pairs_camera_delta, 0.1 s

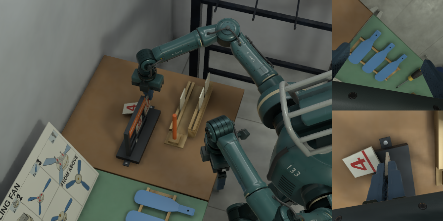R -66 -55 2115, 2 60 80, 95 25 -21, 4. L 145 174 1649, 1 60 80, 20 78 -59, 110. Base. Camera 2571, -1 -60 -80

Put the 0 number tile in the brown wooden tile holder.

R: position x=+29 y=-23 z=+13 rotation rx=+0.1 ry=+0.0 rz=-0.1 grip=-4 | L: position x=+0 y=+0 z=+0 | base forward=+0 left=+0 turn_left=+0.0
